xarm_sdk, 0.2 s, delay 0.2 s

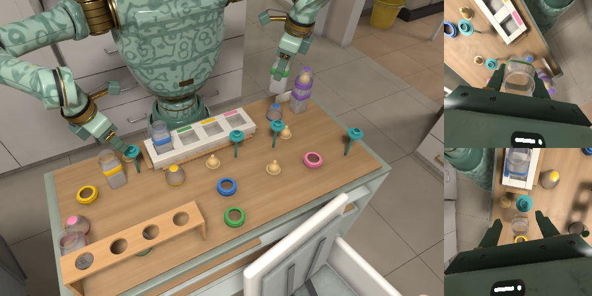R 468 -320 163, -11 27 -96, 92 38 0, 71. L 495 161 234, -13 -11 -99, -64 77 0, 50. Base. Camera 1050 -308 725, -58 30 -76, 46 89 0
right.set_servo_cartesian([467.7, -319.7, 163.3, -180.0, -17.0, 112.4])
right.set_gripper_position(546)
left.set_servo_cartesian([494.8, 160.7, 234.2, -179.8, -9.6, -140.3])
left.set_gripper_position(384)
base.move(0.0, 0.0, 0.0)

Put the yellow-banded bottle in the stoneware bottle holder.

right.set_servo_cartesian([474.5, -346.3, 160.3, -179.7, -20.2, 98.0])
left.set_servo_cartesian([473.8, 51.5, 196.8, -179.6, -9.8, -156.2])
left.set_gripper_position(338)
